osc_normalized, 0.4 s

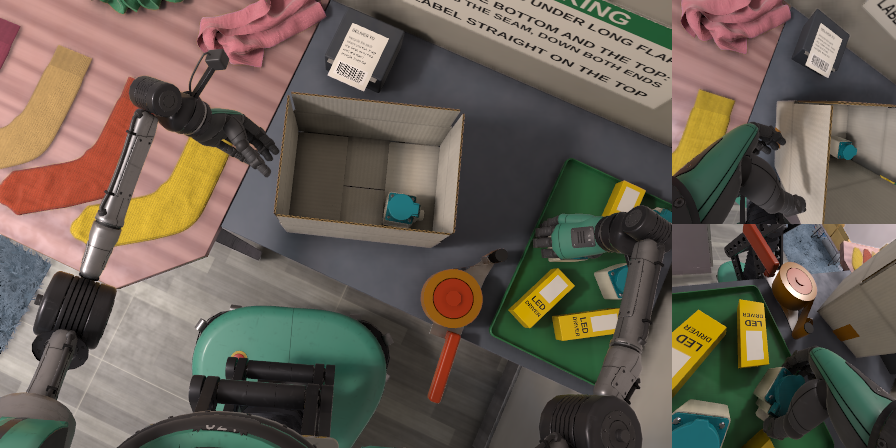R 395 -550 53, 8 -31 -95, -11 94 -31, 74, tips 15 3 124, 21 91 126, 4 91 125, -12 92 121, -27 93 108. L 492 11 175, -57 -73 -38, -53 -3 85, 80, tips 15 1 125, 21 -94 125, 4 -94 125, -13 -95 122, -27 -96 107. Base. Camera 269 -131 1199, 12 2 -99, 8 -100 -1

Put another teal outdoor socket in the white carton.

[0.002, 0.002, -0.007, 0.000, 0.000, 0.000, -0.33, -0.001, 0.029, 0.004, 0.000, -0.018, 0.000, 0.000, -0.037, 0.000, 0.000, -0.036, 0.000, 0.000, -0.056, 0.006, 0.000, 0.000, 0.000, 0.000, 0.000, 0.000, -0.67, 0.000, 0.000, 0.000, 0.000, 0.000, 0.000, 0.000, 0.000, 0.000, 0.000, 0.000, 0.000, 0.000, 0.000, 0.000, 0.000, 0.000, 0.000]
